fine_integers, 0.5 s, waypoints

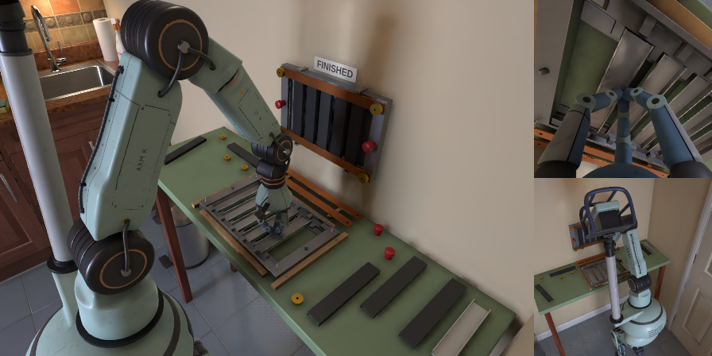R 355 -4 23, -2 -7 -100, 2 100 -7, 0, tips 0 -9 147, 6 4 147, -6 4 146. Base. Camera -67 -503 677, 50 63 -59, 78 -63 -2
35509,-406,2322,-285,-31209,1119,0,0,-918,14668,601,355,14672,-566,409,14604,0,0,0

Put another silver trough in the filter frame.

35421,-392,2025,-352,-31366,1145,0,0,-469,14418,251,-46,14372,-112,106,14300,-22,20,0
